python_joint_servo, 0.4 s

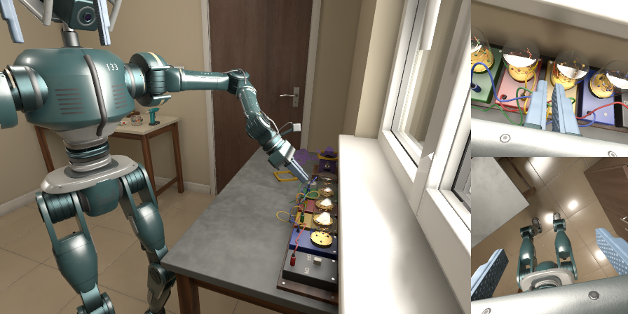R joints 152 22 -122 84 -35 98 -132, 399 -118 544, 0 0 -100, 0 -100 0, 110. L joints 85 65 -107 102 34 -55 86, 565 398 166, 66 27 -70, 38 -92 0, 8. Torso joints 447. Base. Camera 897 -258 508, -64 68 -36, 73 68 -1
right.servo_j([2.660, 0.392, -2.123, 1.466, -0.615, 1.702, -2.296])
right.gripper.move(0.110)
left.servo_j([1.481, 1.129, -1.876, 1.778, 0.585, -0.964, 1.494])
left.gripper.move(0.008)
torso.move(0.447)
base.move(0.000, 0.000, 0.000)

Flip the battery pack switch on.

right.servo_j([2.661, 0.390, -2.122, 1.459, -0.614, 1.708, -2.297])
left.servo_j([1.479, 0.837, -1.846, 1.586, 0.647, -1.046, 1.537])
left.gripper.move(0.009)
torso.move(0.444)
